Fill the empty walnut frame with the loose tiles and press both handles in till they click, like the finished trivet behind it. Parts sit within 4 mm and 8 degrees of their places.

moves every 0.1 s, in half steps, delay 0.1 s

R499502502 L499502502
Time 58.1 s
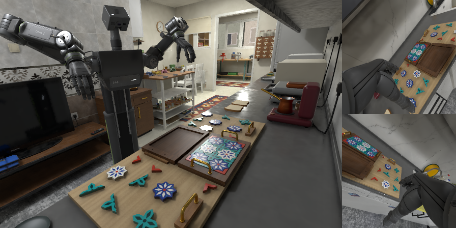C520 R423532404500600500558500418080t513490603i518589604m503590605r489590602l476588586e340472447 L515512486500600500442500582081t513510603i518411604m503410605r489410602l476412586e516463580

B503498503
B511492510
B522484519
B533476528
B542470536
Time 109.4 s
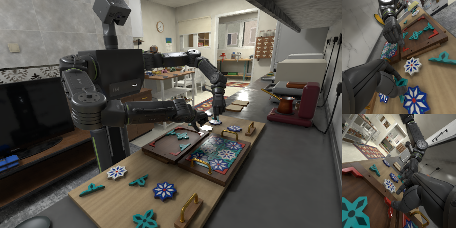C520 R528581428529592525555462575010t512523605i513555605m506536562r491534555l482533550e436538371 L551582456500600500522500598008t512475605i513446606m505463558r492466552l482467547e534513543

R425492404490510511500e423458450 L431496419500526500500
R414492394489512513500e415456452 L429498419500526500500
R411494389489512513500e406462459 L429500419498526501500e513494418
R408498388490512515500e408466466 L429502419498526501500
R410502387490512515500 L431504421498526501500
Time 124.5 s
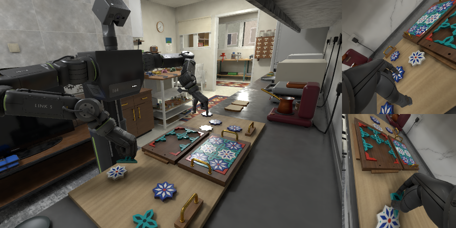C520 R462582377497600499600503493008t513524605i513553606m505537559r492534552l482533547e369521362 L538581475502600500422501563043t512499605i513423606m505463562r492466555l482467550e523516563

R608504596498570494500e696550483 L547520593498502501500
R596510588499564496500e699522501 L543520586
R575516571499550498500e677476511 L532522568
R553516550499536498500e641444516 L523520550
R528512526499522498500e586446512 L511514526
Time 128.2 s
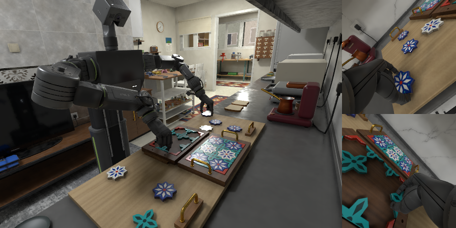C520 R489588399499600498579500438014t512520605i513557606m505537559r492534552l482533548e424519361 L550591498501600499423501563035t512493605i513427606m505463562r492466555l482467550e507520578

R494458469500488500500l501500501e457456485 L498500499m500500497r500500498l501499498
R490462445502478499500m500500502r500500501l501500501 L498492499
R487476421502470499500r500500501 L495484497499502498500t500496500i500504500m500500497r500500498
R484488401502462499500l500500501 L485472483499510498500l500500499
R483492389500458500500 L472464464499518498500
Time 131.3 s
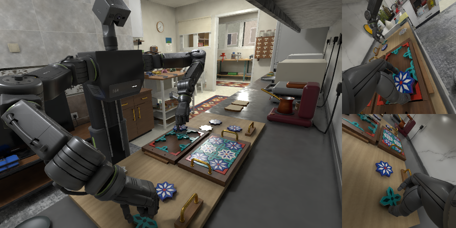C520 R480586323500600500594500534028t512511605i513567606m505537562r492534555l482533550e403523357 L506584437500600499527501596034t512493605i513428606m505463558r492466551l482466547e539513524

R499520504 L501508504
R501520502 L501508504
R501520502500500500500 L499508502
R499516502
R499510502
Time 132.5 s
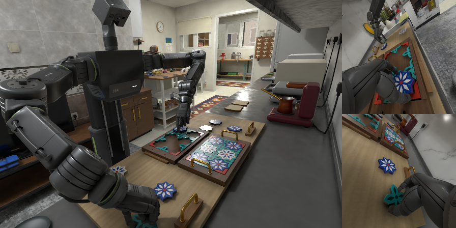C520 R480591323500600500594500535026t512512605i513566606m505537562r492534555l482533550e404526357 L507586437497600500526501596034t513493605i512428606m505463558r492466551l482466547e539514524

Rt500505500i500493500 Lt500502500i500498500
Rt500505500i500493500 Lt500502500i500498500
Rt500505500i500497500 Lt500503500i500497500
Rt500504499i500494498m500500499 L499494502t500504500i500497500m500500502r500500502l500500501
R499500502m500500498r500500498l500500499 L499486502t500504500m500500503e501480502
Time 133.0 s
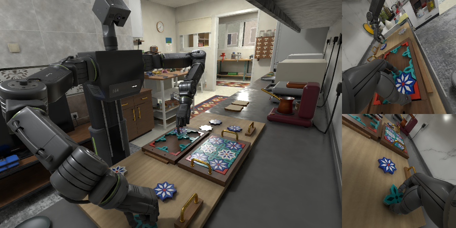C520 R480591323500600500594500535019t512517605i513560606m505537562r492534555l482533550e404526357 L507586437497600500527501596039t513495605i512425606m505463558r492466552l482466547e539514523

R499494502m500500497l500500498 L499476502m500500504l500500501
R500484506r500500497 L501472504r500500502l500500501
R502472522500502500500t501505499m500500497l500500498 L512480505498498501500l500500501
R505462544 L528488505498496501500l500500501
R514466577500506500500 L553496507499492498500r500500501l500500501
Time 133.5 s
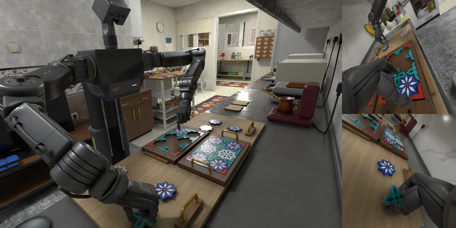C520 R480588325500600500594500534019t512516604i512558605m505537558r492534552l482533547e403524357 L508581437496600500526501596043t513499605i512423606m505463562r492466555l482466548e538511525

R520476606500508500500 L579496510499490498500
R525482634500510500500e468460496 L599496513499488498500l500501501
R527480650500510500500 L611496514499486498500
R528482660502512499500 L618498514499484498500
R528484662502512499500e519452501 L621500513499484498500
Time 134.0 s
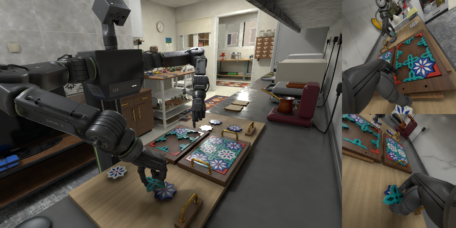C520 R485583350499600499596501528019t513516604i512559605m505537558r492534552l482533547e395516356 L527580439497600499518501598043t513499605i512423606m505463562r492466555l482467550e537510531

R528490662502512499500e538452502 L621504511499484498500e499508504
R528494662502510499500 L621508513499484498500e501512498
R528500662502512499500 L621512511499484496500e502514493
R528504660502512499500t499504500r500501499 L618516514499484496500e505518486
R527508650502512499500 L611520512499484496500
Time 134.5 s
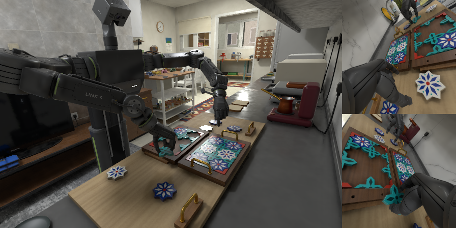C520 R492581385499600499598501519019t513516604i512559605m505537558r492534552l482533547e403507357 L554581441498600499506502600043t513499605i512423606m505463562r492466555l482467550e537513532

R525510634501510498500 L598522511499486498500
R520514606501508498500 L578524506499488498500
R512516577501506498500 L555522506
R505512544 L530516502
L511508501501498498500
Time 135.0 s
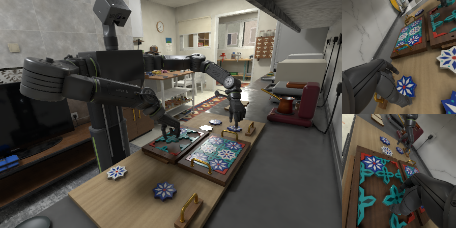C520 R497583409500600500599500513019t512516605i512558605m505537558r492535551l482533547e419514359 L573586443498600498498502600043t513499605i512423606m505463562r492466555l482467550e538519528

hold
hold
hold
hold
hold
hold
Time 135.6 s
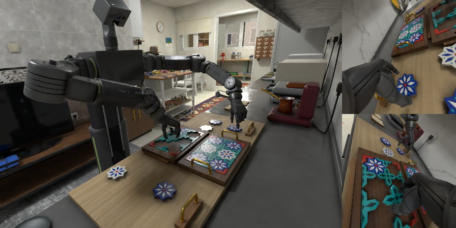C520 R497584410500600500599500513019t512516605i512558605m505537558r492535551l482533547e421515360 L573586443499600498497502600043t513499605i512423606m505463562r492466555l482467550e538520527

R496502499 L496500499
hold
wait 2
R502508499501502504500 L498506501499498498500
R504514501500504508500 L498512501
R504520501500504508500t501505499l501501500 L499518502
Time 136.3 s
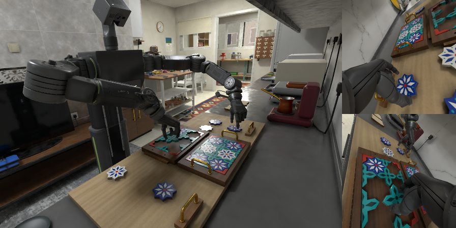C520 R497584410500600500599500513019t512516605i512558605m505537558r492535551l482533547e421515360 L573586443500600498497502600043t513499605i512423606m505463562r492466555l482467550e538520527

R502520499 L499522502
R498518501 L498520501
R496514501 L498516499
R496510501
hold
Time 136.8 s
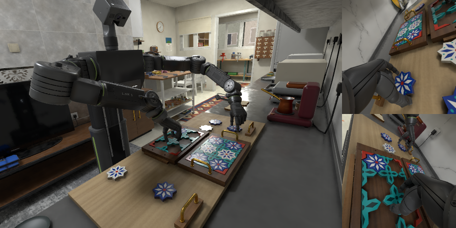C520 R498588410496600500599504511019t512516604i512558605m505537558r492535551l482534547e423517361 L573590443500600498496502600043t513499605i512423606m505463562r492466555l482467550e538522526

hold
hold
R498502501499498498500t500504500i501497500 L497504503t500498500i500501500
R496504501499498496500t500501500i500499500 L497506503t500496500i500504500
Rt500499500i500501500 Lt500496500
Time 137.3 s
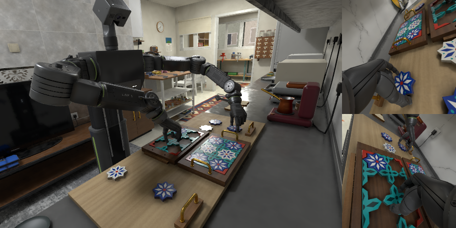C520 R498588410496600500599504511019t512516605i513559605m505537558r492535551l482534547e423517361 L573591443500600498496502600042t513498605i512424606m505463562r492466555l482467550e538522526

R496502501501498498500t500498500 Lt500496500i500504500
Rt500498500i500502500 Lt500496500i500504500
R498500501t500497500i500503500 Li500504500
R498494501t500495500i500507500m500500501r500500501 Lt500501500i500499500
R498484499t500490500i500512500m500500503r500500502l500500501 Lt500497500i500503500m500500499r500500499
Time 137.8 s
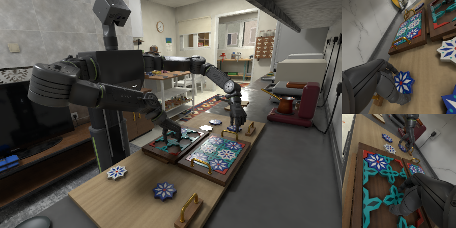C520 R497588410498600500599502513023t512513605i512562605m505537558r492535551l482534547e422518360 L573591443500600498496502600035t513494605i512428606m505463562r492466555l482467550e538522526

R496468486t500488500i500514500r500499503l500499502 Lm500500498r500500498l501499498
R494458470500498500500t500492500m500500503l500499502e478452494 Li500504500m500500497
R492464446499496498500l500499502 L496492501t500496500i500504500r500500498
R488478424499494498500r500500502 L494484500m500500498r499500498l500500498
R487490404499494498500m500500501l500500501 L480474495500496500500
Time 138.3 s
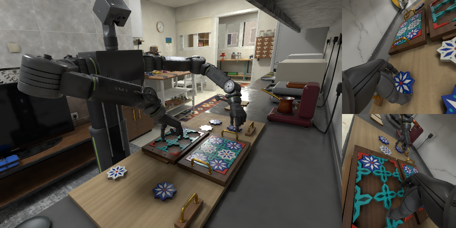C520 R497582404498600500599502514042t512502605i512577605m505537562r492534554l482533549e419512359 L573591444500600498496502600035t512493604i512429605m505463559r492466553l482466548e538522526

R486494392499492498500 L462468487500490500500i501504500e501460510
R484496386499492498500 L432468479500482500500
R484500384499492498500 L405472471500476500500
R484502384499492498500 L381478463500470500500e499442496
R486506384499490498500 L365480457501468502500e500460485
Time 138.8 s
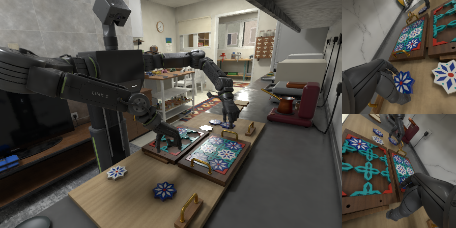C520 R494580381499600500598501520043t512501605i512577605m505537562r492534556l482533550e407507357 L561585440501600499485502599035t512493604i513429606m505463558r491466552l482467546e538514528

R486510386499490498500 L358486455499464502500
R487514388499490496500 L360490454498462501500
R486518394499492496500 L368496456498464499500
R487522404499492498500 L382502459498468499500
R488522424499494498500 L407508469498474501500
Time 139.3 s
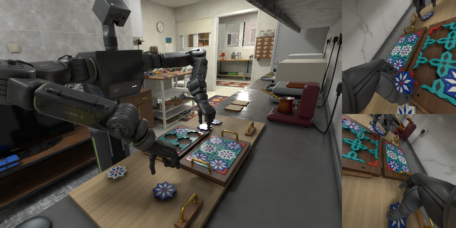C520 R492583356501600501596499526043t512501605i512577605m505537562r492534556l482533550e400514356 L532582430501600499460501592035t512493604i513429606m505463558r491466552l482467546e539512522

R492520446 L432512479499482502500
R497514472 L460510490499490502500
hold
hold
R499500502
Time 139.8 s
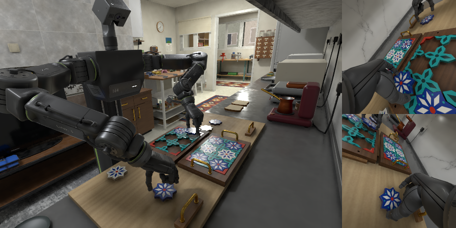C520 R490586346502600501596498528043t512501605i512577605m505537562r492534556l482533550e401519356 L520583426501600498451502587035t512493604i513429606m505463558r491466552l482467546e539517513

hold
L501502502
Lt501496500r500499499
R499500504 L501504504
Le501488498
hold
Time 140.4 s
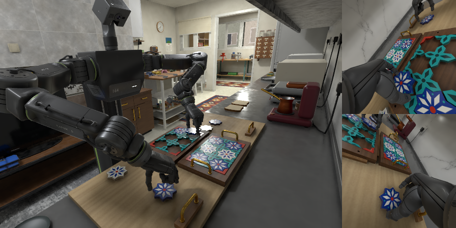C520 R490586346502600501596498528043t512501605i512577605m505537562r492534556l482533550e400519356 L520584426500600498451502587035t513493605i513429606m505463558r491465551l482467546e539517513

hold
hold
R501508502500498500500 L500504500501498498500
R501514502498498501500e515496500 L500506500
R501520502e515498500 L500508500
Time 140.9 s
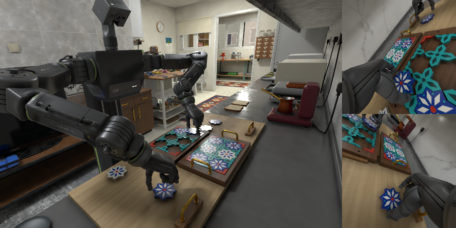C520 R490586347502600501596498529043t512501605i512577605m505537562r492534556l482533550e401519356 L521584426501600499450502587035t513493605i513429606m505463558r491465551l482467546e539516513

R499522502e508502500 L501508502
R499522502 L501508502
R499516502 L501504502
R501508502 L499502502
hold
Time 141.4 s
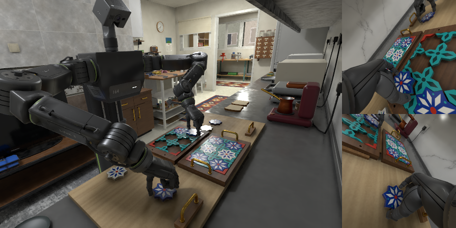C520 R490590346501600500596499529043t512501605i512577605m505537562r492534556l482533550e402520356 L521585426502600499450502587035t513493605i513429606m505463558r491465551l482467546e539517512

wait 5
L496500501
hold
hold
L499502502
hold
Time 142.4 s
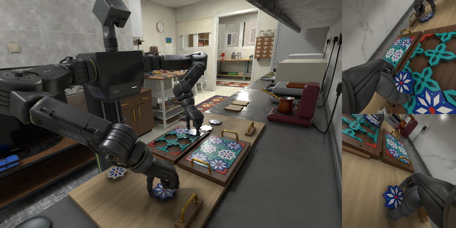C520 R491591346501600500596499529043t512501605i512577605m505537562r492534556l482533550e402520356 L521585426502600499450502587035t513493605i513429606m505463558r491465551l482467546e539517512

hold
R499502502t500504500i500496500 L501504502500502500500t500498500i500502500
R499504502502500499500 L501506502t500499500i500501500
Ri500496500 Lt500501500i500499500
R499504502t500503500i500496500 Lt500502500i500498500
Rt500503500i500496500 Lt500503500i500497500
Ri500495500 L501500502t500504500i500496500m500500501r500500501l500500501
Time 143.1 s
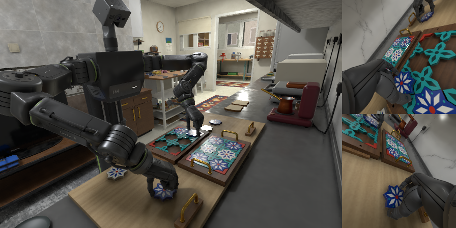C520 R491591347502600501596498529036t512505605i512572605m505537562r492534556l482533550e402521356 L521586426502600499451502587036t513494605i513428605m505463558r491465551l482467546e539517512

Rt501501500i501497500 L501494502i500496500m500500502r500501502
Rt501503500i501497500m500500498r500500498l500500499 L501486502m500500503r500501503l500501502
Rt501504500i501496500m500500497l500500498 L499482502m500500503l501501502
R499500502t500505500i500496500r500500497 L499482504r500500502
R499492502m500500498l501500498 L502488508500502500500r500500502l500500501
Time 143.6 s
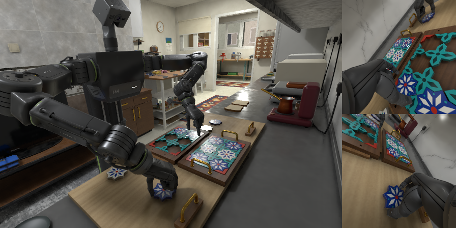C520 R490591347502600501596498529035t513506605i513571605m505537561r492534554l482533549e402521356 L521584426502600499451502587043t513498604i513423606m505463561r491466554l482467548e539516512

R499484504m500500498r500500498l500501498 L510494514500504500500l500500501
R497472519500498500500 L519498524500506500500
R496466538500496500500 L526500535500508500500
R493468566500494500500 L532500541500512500500
R489474590500492500500 L535502547500512500500
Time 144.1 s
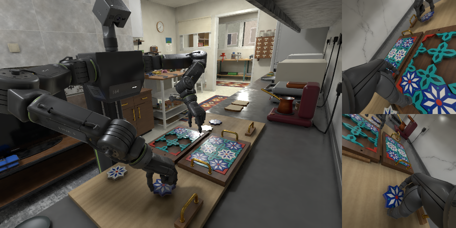C520 R490587349502600501595498530035t513506605i513571605m505537558r492534552l482534546e401519356 L524582429502600499454502589043t513499604i513423606m505463562r491466555l482468550e539515517

R487480613500488500500e492466500 L538504548500514500500e494486562
R486480626500486500500 L539506547498514501500e491484560
R486484634501486502500 L539510547500514500500
R484488637501486502500 L539510547500512500500
R484492637501486502500e523468502 L537512544501512502500
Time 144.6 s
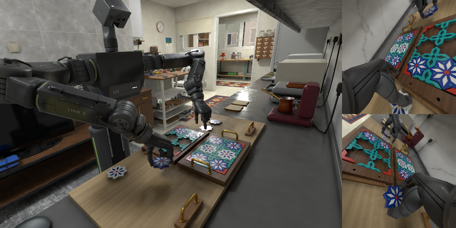C520 R488582372502600500593498538035t512506605i513571605m505537558r492534552l482534546e398512356 L532583439501600498463502593043t513499604i513423606m505463562r491466556l482468550e537513531

R484498637502486499500e534472503 L532514541501510502500
R484504628502486499500 L525514533500508500500
R487510615502488499500 L517514525500506500500
R489514592502490499500 L510508514
R491514567
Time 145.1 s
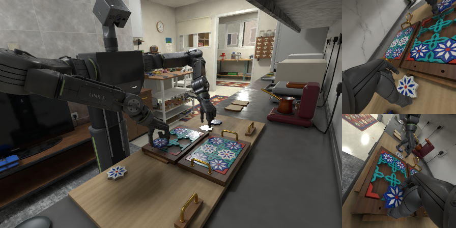C520 R485582400501600500588499547035t512506605i513571605m505537558r492534552l482534546e405508357 L539585447500600498470502595043t513499604i513423606m505463562r491466556l482468550e536512539

R494512539500496500500
R496506518500498500500
hold
hold
hold
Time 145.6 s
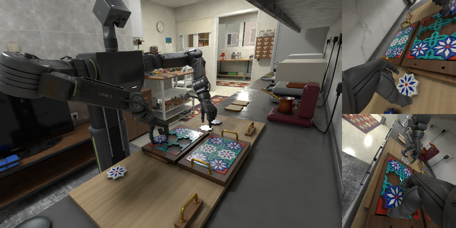C520 R484584409501600501587499550035t512506605i513571605m505537558r492534552l482534546e409510357 L540586448500600499471501596043t513499604i513423606m505463562r491466556l482468550e535512539

hold
hold
L496502499
hold
L496502499
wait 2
R498504501 L496508501
R498508501502500499500 L496516501
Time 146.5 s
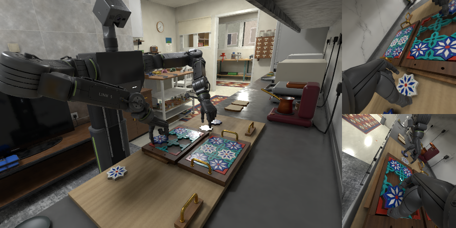C520 R484584409501600501587499550035t512506605i513571605m505537558r492534552l482534546e409510357 L539586447500600499471501596043t513499604i513423606m505463562r491466556l482468550e535512539

R498510501 L496522501
R498512501 L498524501
R498510501 L498520501
R498508501 L498516499
R499506502
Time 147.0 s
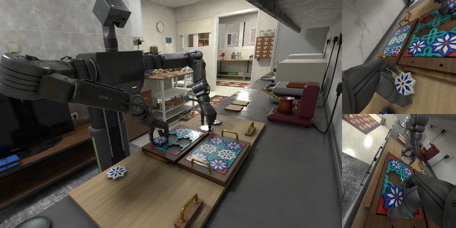C520 R484585409501600502587498550035t512506605i513571605m505537558r492534552l482534546e409511357 L539590447500600499471501596043t513499604i513423606m505463562r491466556l482468550e536514538

L498506501
hold
hold
hold
R498504501500502500500t499503500i500497500 L496502501499500498500t500498500i500502500
Rt500501500i500499500 L496504501t500495500i500504500
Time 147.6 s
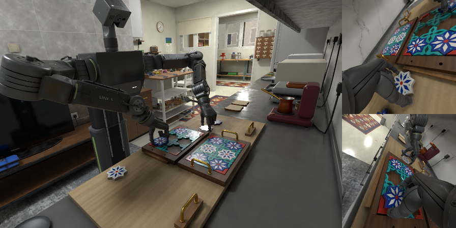C520 R484586409501600502587498550035t512506605i513571605m505537558r492534552l482534546e409512357 L539591447500600499471501596043t513499604i513423606m505463562r491466556l482468550e536515538

R498504501t500499500i500501500 Li500504500
Rt500499500i500501500 Lt500496500i500504500
Rt500498500i500502500 Lt500496500i500504500
Rt500497500i500504500 Li500504500
R498494501t500496500i500505500m500500502r500500502l500500501 Lt500499500i500502500
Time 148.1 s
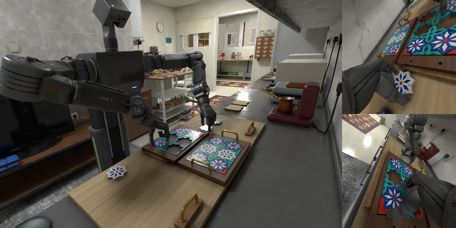C520 R484586409501600502587498549037t512505605i513573605m505537558r492534552l482534546e409512357 L539591447501600498471502596035t513493604i513428605m505463562r491466556l482468550e536516538

R498486501m500500503l500499502 Lt500497500i500504500m500500499r500500498l500499499
R499478502m500500504l501499502 Lt500496500m500500497l501499498
R496476501r500500502l501499502 Li500504500r500500497
R490482492 L498494501i500504500l500500498
R478490481l500500501 L496484499t500496500m500500498r500499498
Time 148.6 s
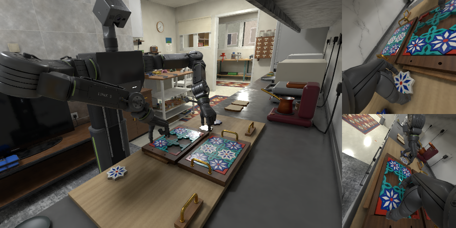C520 R484582408501600502587498549043t512501605i513577605m505537562r492534554l482533549e408510357 L539591447501600498471502596035t513493604i513428605m505463559r492466553l482467548e536516538

R463496462l500500501 L484468494500498500500
R448496445498500501500e420502496 L467456484500496500500
R435496428 L442460470500492500500
R427498420e384522506 L420472457500488500500
R424502415500502500500e379530513 L401484446500486500500e516504427
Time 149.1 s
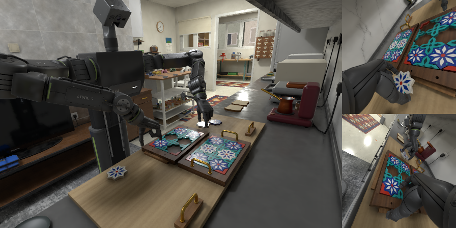C520 R475581398501600501587498549043t512501605i513577605m505537562r492534555l482533550e395510356 L533584444501600498468502595035t513493604i512428605m505463558r492465552l482467547e536513537

R422506415e386528522 L389488438500484500500e518506402
R422510415 L384492436498484501500e513508385
R424514417 L382496436498484501500e505514372
R430516421498500501500 L389502440498484501500e497516372
R435518428 L399508448498486501500
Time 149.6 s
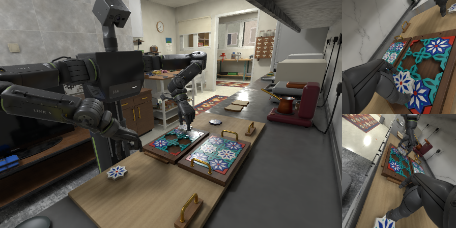C520 R458582379502600501588498548043t512501605i513577605m505537562r492534555l482533550e370516361 L509582431501600498457502590035t513493604i512428605m505463558r492465552l482467547e539516516

R450520443 L421512459500490500500
R463520460 L443514472500492500500e484506424
R480514480 L467512486e490492453
L486508495498498501500e494492479
hold
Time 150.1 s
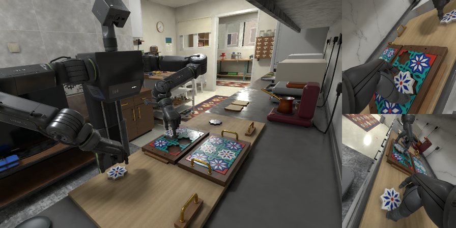C520 R449586368502600501588498548043t512501605i513577605m505537562r492534555l482533550e361518365 L495584423501600499450502587035t513493604i512428605m505463558r492465552l482467547e536519495

hold
hold
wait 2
L501500504
L502500506
hold
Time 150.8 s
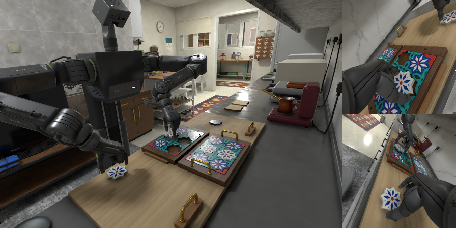C520 R449586368501600501588498548043t512501605i513577605m505537562r492534555l482533550e361518365 L495584423501600498451502587035t513493604i512428605m505463558r492465552l482467547e536519495

hold
hold
R501508502 L500504500503500497500e497486488
R502516501 L500506500505500495500e495478481
R502522501 L500508500e495476481
R501524502 L501510502e494480485
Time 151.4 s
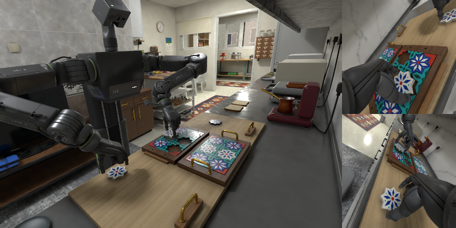C520 R450587368501600501588498548043t512501605i513577605m505537562r492534555l482533550e361518365 L495584423502600499451502587035t513493604i512428605m505463558r492465552l482467547e535518493

R499522504 Le498484494
R499518504 L499506504
hold
hold
hold
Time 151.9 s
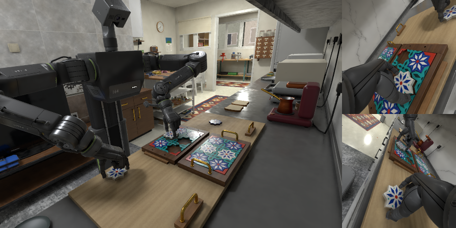C520 R450591368501600501588498548043t512501605i513577605m505537562r492534555l482533550e363518364 L495585423503600500451502587035t513493604i512428605m505463558r492465552l482467547e535516492

hold
R499502504t500504500i500495500 L499504502t500498500i501502500
R499504504498502501500 L499506502t499500500i500501500
Rt500504500i500495500 Lt500501500i500499500
Rt500504500i500495500 Lt500502500i499498500
R501502502500500500500i500495500 Lt501502500i500497500
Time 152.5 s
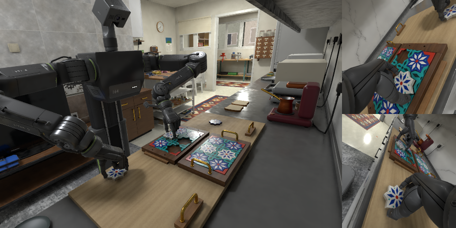C520 R450591369501600500588499547037t512505605i513572605m505537562r492534555l482533550e363518364 L495586423503600500451502587036t512494604i513428605m505463558r492465552l482467547e535517491

Rt500499500i500499500 Lt500504500i500496500m500500502r500500501l500500501
Rt501503500i501496500m500500499l500500499 L499494502t500504500m500500503r500500502
Rm500500498r500500498l500500498 L501486502i500498500m500500504r500501503l501501502
Rt500505500i500496500m500500497 L501476502
R499500502t500505500i500496500r500500498 L502470506l501500501e499456502
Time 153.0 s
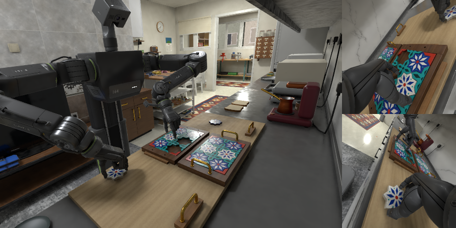C520 R450591368501600500588499547035t513505604i513570605m505537561r492534554l482533549e363518364 L495584423503600500451502587042t513499604i512423605m505463561r492466554l482468548e535516492

R499492502m500500498r499500498l500501499 L512476513500498500500m500500501r500500501l500500501e498448507
R502484506l500501499 L527488524500496500500e505452526
R516472514 L552496540500490500500l500500501
R534464528 L573496555500488500500
R562466548 L591494569500484500500
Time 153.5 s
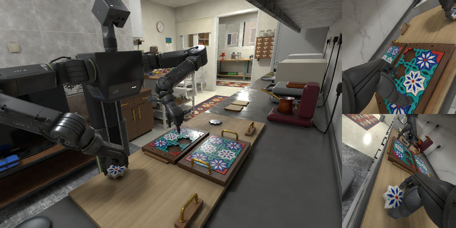C520 R451588369501600500588499547035t513506604i513570605m505537558r491534552l482534547e363518364 L501580427503600500448502585043t513499604i512423605m505463562r492466555l482468550e536509496

R585472564500498500500 L601494577501482502500
R608478579e616472463 L606498580499482502500
R619480589e636468466 L610500580498482501500
R626484595e655466476 L608506581498482501500
R627488597e663472490 L608508581500480500500
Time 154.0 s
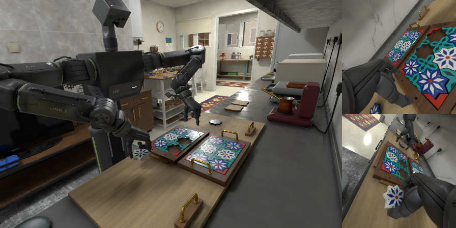C520 R472582384500600500588499548035t513506604i513570605m505537558r491534552l482534547e381514358 L523579443502600500437502578043t513499604i512423605m505463562r492466555l482468550e538508522

R629494598499498498500e666478503 L606512581500480500500
R626500595e662488517 L606516580500480500500e472520596
R619506591e653496530 L600520575500482500500
R608510581e631504536 L591524569500484500500e472532567
R585516564e602506535 L571524556500488500500
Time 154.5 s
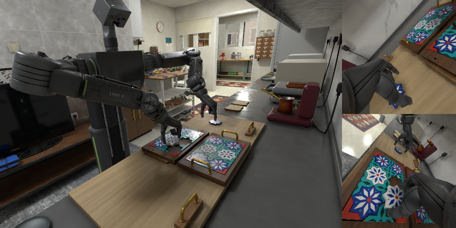C520 R499582404500600500587500549035t513506604i513570605m505537558r491534552l482534547e416510359 L547582460501600499427501568043t513499604i512423605m505463562r492466555l482468550e533511545

R560518546e572510529 L550524541500490500500
R531512525 L524514521
R513508509 L508508508
L498502501499500498500
hold
